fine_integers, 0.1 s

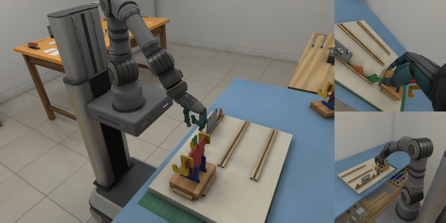R 447 -126 134, 0 0 -100, 100 -5 0, 16, tips 12 20 105, 13 59 105, 5 37 62. Base. Camera 707 -646 586, -47 68 -56, 84 54 -5
44748,-12633,13361,-22712,-21677,56,1555,1242,1977,10467,1272,5889,10515,524,3694,6196,0,0,0

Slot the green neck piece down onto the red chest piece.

44673,-12537,12268,-22245,-22167,41,1606,1254,1969,10469,1214,5944,10523,507,3720,6163,7,-12,-1
